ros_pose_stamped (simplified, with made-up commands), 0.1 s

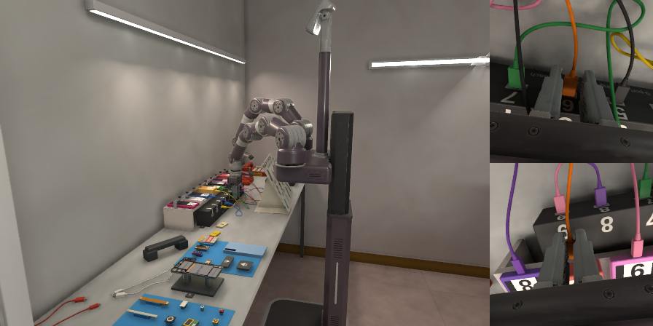R 458 -365 928, 0 0 -100, 2 100 0, 12. L 426 -193 857, 0 0 -100, 1 100 0, 24. Base. Camera -115 1484 1408, 27 -94 -20, -96 -27 -1
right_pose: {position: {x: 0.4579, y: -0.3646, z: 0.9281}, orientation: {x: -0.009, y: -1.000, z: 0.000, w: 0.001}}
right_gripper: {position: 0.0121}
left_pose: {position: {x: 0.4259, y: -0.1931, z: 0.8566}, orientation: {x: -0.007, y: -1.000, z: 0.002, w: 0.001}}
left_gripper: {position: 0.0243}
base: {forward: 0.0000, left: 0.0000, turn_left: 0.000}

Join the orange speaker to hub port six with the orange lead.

right_pose: {position: {x: 0.4579, y: -0.3646, z: 0.9280}, orientation: {x: -0.009, y: -1.000, z: 0.000, w: 0.002}}
right_gripper: {position: 0.0000}
left_pose: {position: {x: 0.4246, y: -0.1928, z: 0.8605}, orientation: {x: -0.007, y: -1.000, z: 0.002, w: 0.003}}
left_gripper: {position: 0.0294}
